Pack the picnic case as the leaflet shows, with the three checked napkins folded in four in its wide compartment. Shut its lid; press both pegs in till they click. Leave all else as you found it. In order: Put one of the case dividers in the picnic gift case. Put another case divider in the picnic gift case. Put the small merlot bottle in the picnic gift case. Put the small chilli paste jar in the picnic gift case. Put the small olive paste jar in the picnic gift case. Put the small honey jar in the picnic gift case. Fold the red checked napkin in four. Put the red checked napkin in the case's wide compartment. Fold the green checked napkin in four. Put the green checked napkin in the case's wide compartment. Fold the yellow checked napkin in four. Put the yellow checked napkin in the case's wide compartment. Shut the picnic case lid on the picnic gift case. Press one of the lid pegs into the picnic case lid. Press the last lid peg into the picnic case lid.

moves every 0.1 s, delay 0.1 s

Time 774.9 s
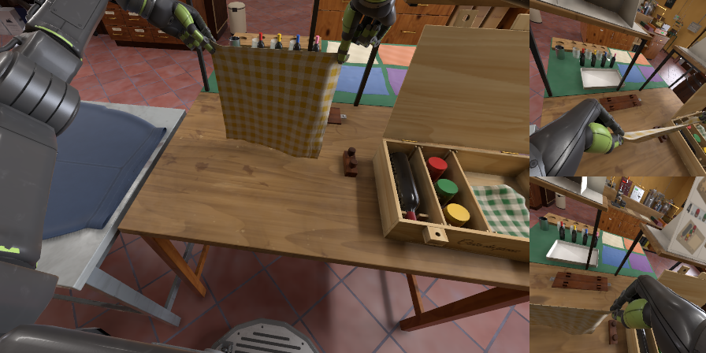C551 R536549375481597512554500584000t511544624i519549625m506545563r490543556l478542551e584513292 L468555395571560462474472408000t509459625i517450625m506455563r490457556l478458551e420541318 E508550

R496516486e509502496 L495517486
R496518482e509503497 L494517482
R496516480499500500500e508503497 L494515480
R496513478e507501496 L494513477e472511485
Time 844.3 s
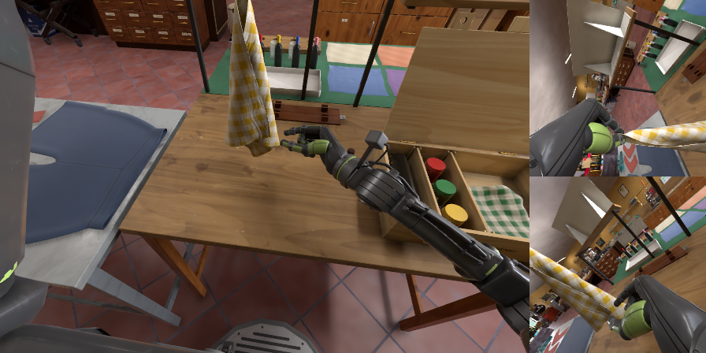C550 R511586355405511528528500596009t515530624i516564626m506543575r490540566l479539560e604599267 L490520370436576508507517402000t513460625i517448626m506455563r490457556l478458551e460494298 E508550

R498499499
hold
hold
hold
hold
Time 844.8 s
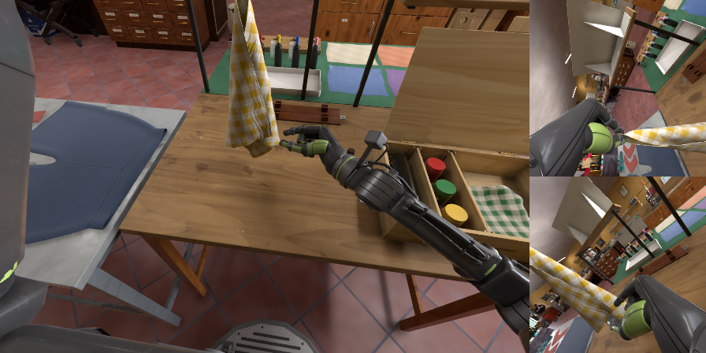C550 R511586355405511528528500596009t515530624i516564626m506543575r490540566l479539560e604599267 L490520370436576508507517402000t513460625i517448626m506455563r490457556l478458551e460494298 E508550

hold
hold
hold
hold
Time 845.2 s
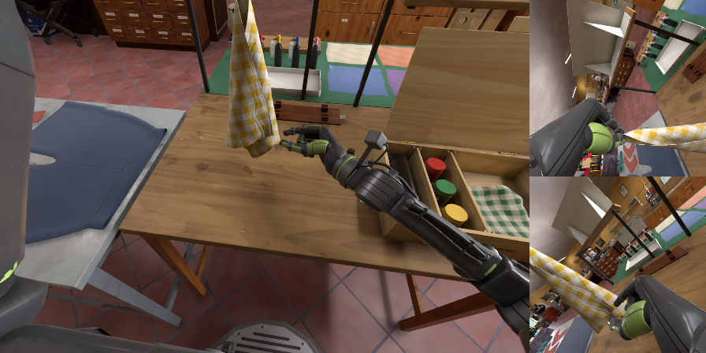C550 R511586355405511528528500596009t515530624i516564626m506543575r490540566l479539560e604599267 L490520370436576508507517402000t513460625i517448626m506455563r490457556l478458551e460494298 E508550

hold
R499499501
R498499503
R498500505
R497500506
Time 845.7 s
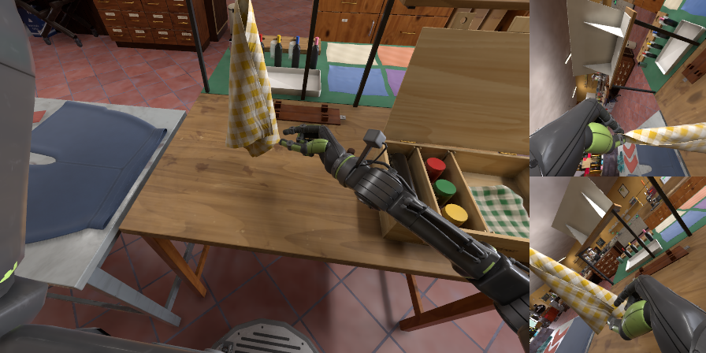C550 R510586356405511528528500596009t515530624i516564626m506543575r490540566l479539560e604599268 L490520370436576508507517402000t513460625i517448626m506455563r490457556l478458551e460495298 E508550

R496500507
R494499507
R493500506e495499508
R491500505e494500507
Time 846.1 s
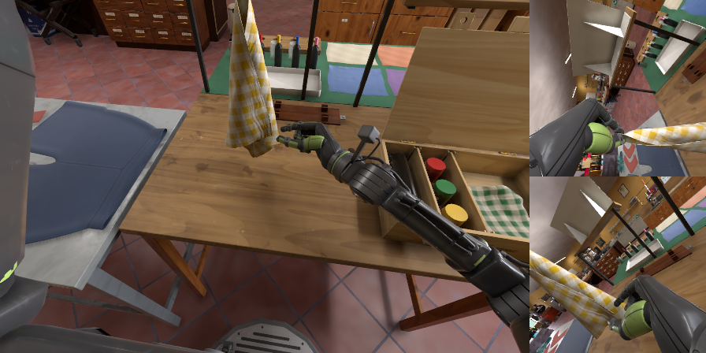C550 R509586359405511528528500596009t515530624i516564626m506543575r490540566l479539560e602599270 L490520370436576508507517402000t513460625i517448626m506455563r490457556l478458551e460494298 E508550

R491501504e492502506
R490500502501500500500e491503505
R489500501
R489500501
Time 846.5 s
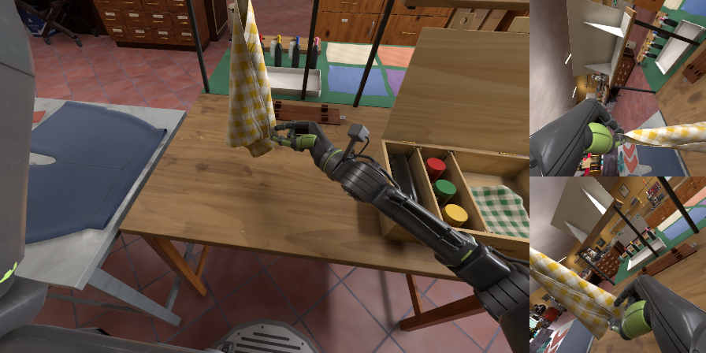C550 R505587361404511528528500596009t515530624i516564626m506543575r490540566l479539560e599600273 L490520370436576508507517402000t513460625i517448626m506455563r490457556l478458551e460495298 E508550

R491500501
R493500500
R494499500
R496499500
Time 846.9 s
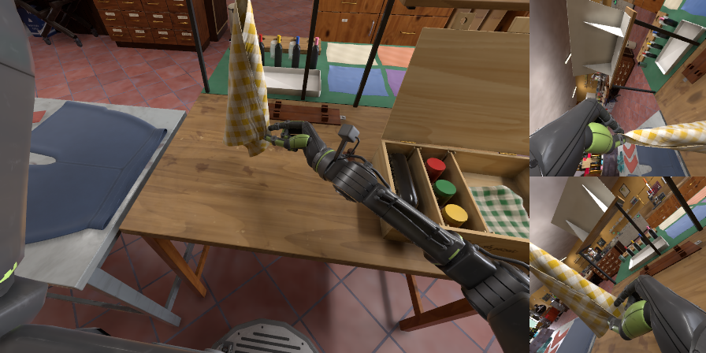C550 R501587361404511528528500596009t515530624i516564626m506543575r490540566l479539560e595602274 L490520370436576508507517402000t513460625i517448626m506455563r490457556l478458551e460495298 E508550

hold
R498499499
hold
R499499499
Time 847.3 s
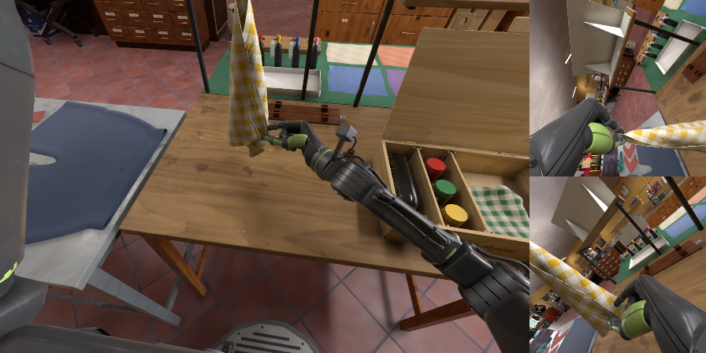C550 R501587362404511528528500596009t515530624i516564626m506543575r490540566l479539560e594602275 L490520370436576508507517402000t513460625i517448626m506455563r490457556l478458551e460495298 E508550

hold
hold
hold
hold
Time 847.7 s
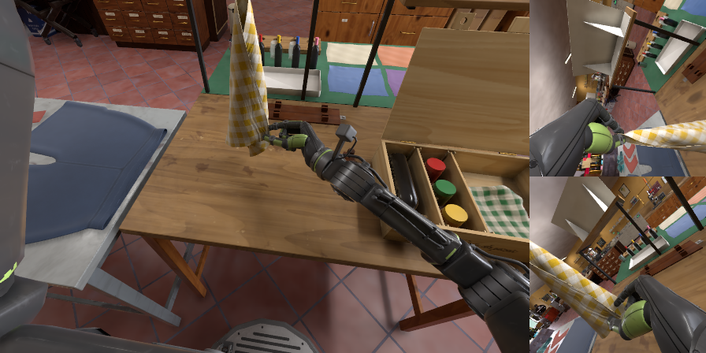C550 R501587362404511528528500596009t515530624i516564626m506543575r490540566l479539560e594602275 L490520370436576508507517402000t513460625i517448626m506455563r490457556l478458551e460495298 E508550

hold
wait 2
R497500499t500505500i500495500
R496500498
Ri500494500
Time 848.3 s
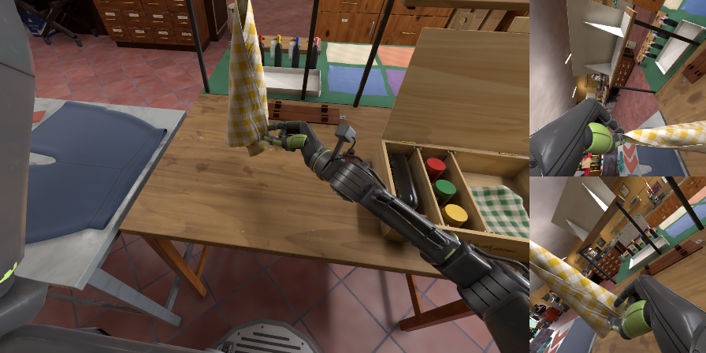C550 R500588361404511528528500596006t515532624i516562626m506543575r490540566l479539560e594602275 L490520370436576508507517402000t513460625i517448626m506455563r490457556l478458551e460495298 E508550

Rt500504500i501494500
R499499499t500504500i501494500
Rt500504500i501494500
Rt500504500i501494499
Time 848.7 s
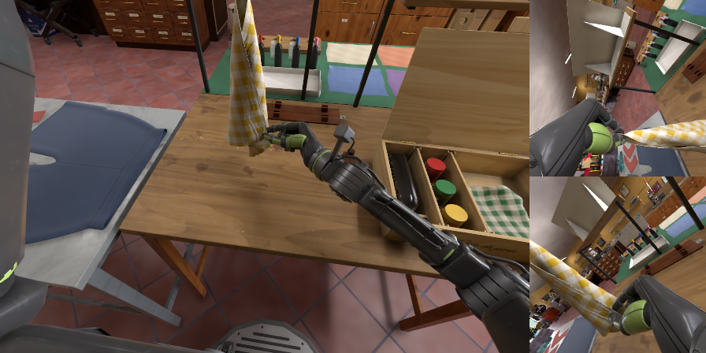C550 R500588361404511528528500596000t515537624i516555626m506543575r490540566l479539560e594603275 L490520370436576508507517402000t513460625i517448626m506455563r490457556l478458551e460495298 E508550

Rt500504500i501494499
Rt500505500i501494499
R499499499t500507500
Rt500508499
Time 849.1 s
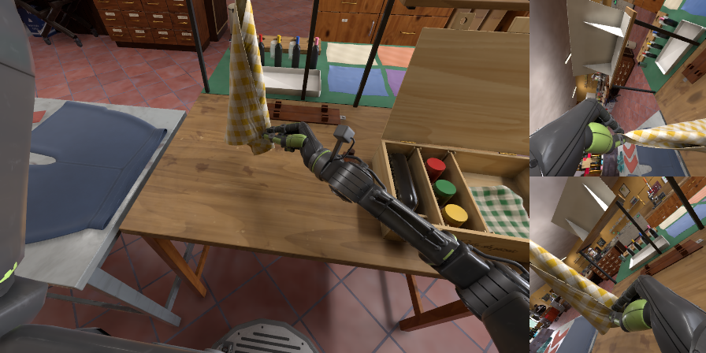C550 R500588361404511528528500596000t515538625i517553626m506543575r490540566l479539560e594603275 L490520370436576508507517402000t513460625i517448626m506455563r490457556l478458551e460495298 E508550

Rt501509497i501492498m500500499r500500499
Rt501516494i502486495m500500497r500500497l500500498
Rt502520492i503481492l501500497
Rm500500497r500500497
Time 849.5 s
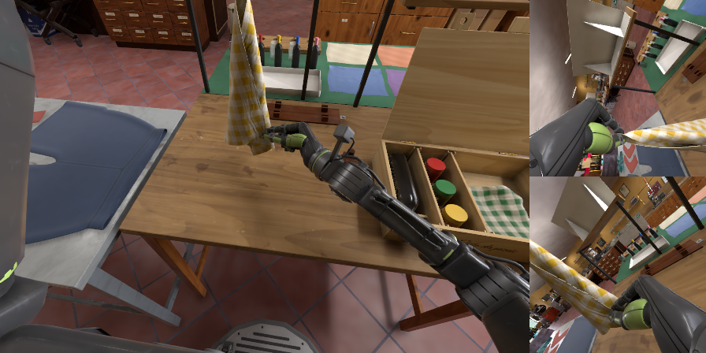C550 R500588361404511528528500596000t515539626i517552626m506543573r490540565l479539558e594603275 L490520370436576508507517402000t513460625i517448626m506455563r490457556l478458551e460495298 E508550

Rm500500497r500500497l501501497
Rm500500497r500500497
R501498499500500499500m500500497r500500497l500500498 L497500499500500498500
R505497499499500497500m500500497r500500497l500500498 L494501500500500495500
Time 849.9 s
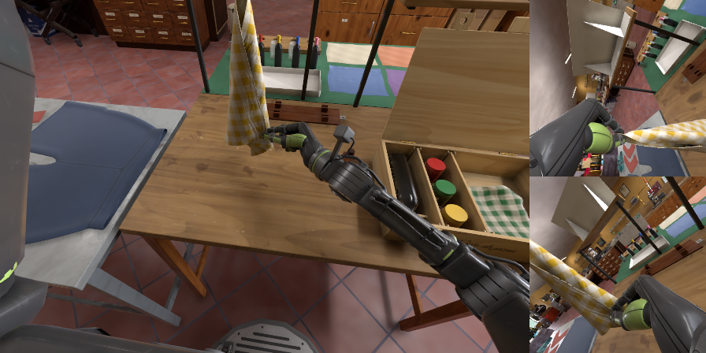C550 R500588361404511528528500596000t515539625i516552626m506543569r490540561l479540555e594603275 L490520370436577508507517402000t513460625i517448626m506455563r490457556l478458551e460495298 E508550

R510495498498499493500m500500497l500500498 L489503500501499491500
R515492497497498490500m500500497r500501497l500501498 L485506501501499487500
R519490497497498488500m500500497l500501498 L482507501501499484500
R520489498497499487500m500501498 L481508501501499483500
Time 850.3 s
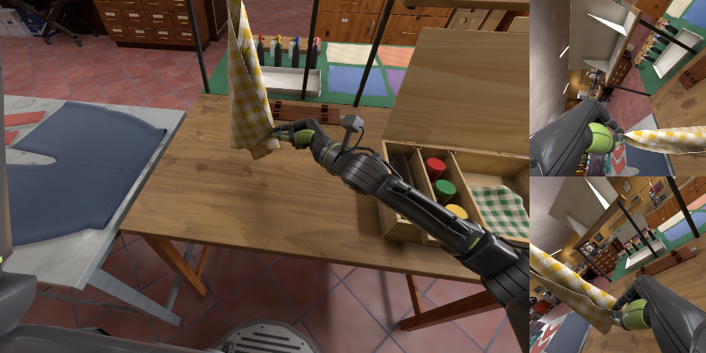C550 R505586361406523526526500596000t515539625i516552626m507543565r490540558l479540553e600595277 L486523371449585508511516402000t513460625i517448626m506455563r490457556l478458551e451494299 E508550

R519488498497499487500m500501498r499501499l500501499e522457506 L482508501501499483500
R517487497496498487500m500501499e519456506 L483509501501500483500
R516487498496498487500m500501499r500502499 L484510500501500483500
R515486498497498487500 L485510500501499483500
